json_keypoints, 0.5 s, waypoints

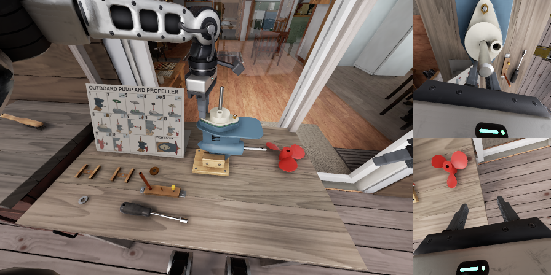R 357 -439 232, 34 0 -94, 0 -100 0, 66. L 477 48 265, 0 0 -100, -98 21 0, 16. Base. Head 5 45. Camera 121 7 512, 71 6 -71, 9 -100 0
{"right": {"points": [316.7, -438.9, 344.8, 357.4, -395.8, 232.0, 357.5, -481.8, 232.0]}, "left": {"points": [477.3, 47.9, 385.5, 459.7, 51.8, 265.4, 495.0, 44.1, 265.5]}, "base": [0.0, 0.0, 0.000], "head": [0.089, 0.783]}

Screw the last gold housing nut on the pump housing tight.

{"right": {"points": [316.3, -438.9, 344.9, 357.1, -395.8, 232.1, 357.1, -481.8, 232.0]}, "left": {"points": [473.9, 46.7, 385.7, 459.2, 36.2, 265.7, 488.6, 57.3, 265.7]}, "base": [0.1, 0.0, 0.000]}
